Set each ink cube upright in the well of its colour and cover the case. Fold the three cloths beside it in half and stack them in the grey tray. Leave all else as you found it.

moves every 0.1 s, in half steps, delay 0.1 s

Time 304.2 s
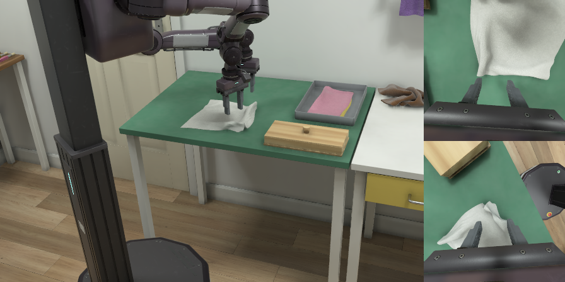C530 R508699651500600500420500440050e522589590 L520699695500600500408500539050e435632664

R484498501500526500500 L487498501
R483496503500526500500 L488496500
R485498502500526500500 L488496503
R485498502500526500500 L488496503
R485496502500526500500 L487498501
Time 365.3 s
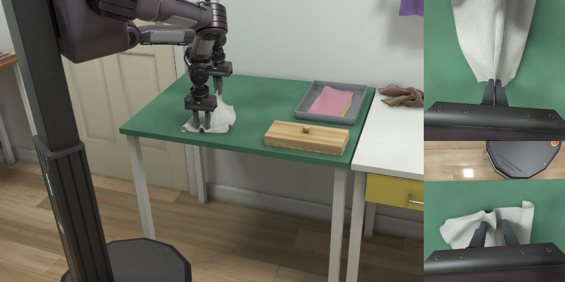C530 R478718657500600501405500533031e493602600 L494702699500600501407499537002e415629678

hold
hold
hold
R497506492498500501496
hold
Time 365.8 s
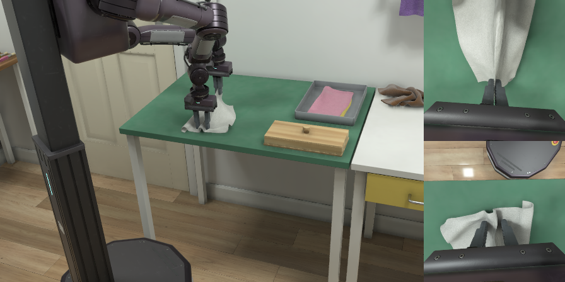C530 R478718657500600501405500533025e494602600 L494702699500600501407499537002e415629678

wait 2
R497506492497502499495
hold
R496506493498500501500
hold
R497506492498500501496
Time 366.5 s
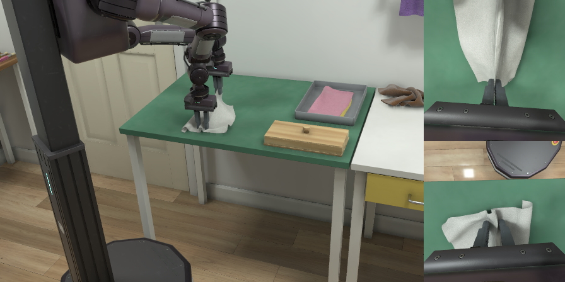C530 R478718657500600501406500533020e493602600 L494702699500600501407499537002e415629678

hold
hold
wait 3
R497506492500500500496
hold
hold
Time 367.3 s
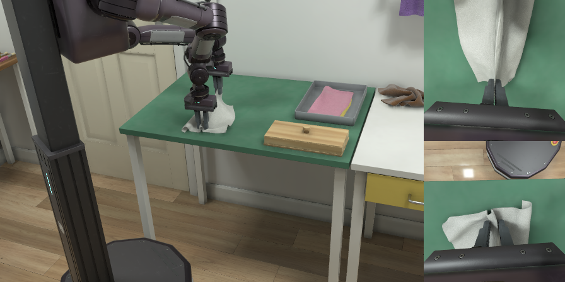C530 R478718657500600501406500533017e494602600 L494702699500600501407499537002e415629678

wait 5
R497506492498500501493
R497506492498500501493
R497506492497500499493
hold
R499506491498500501495
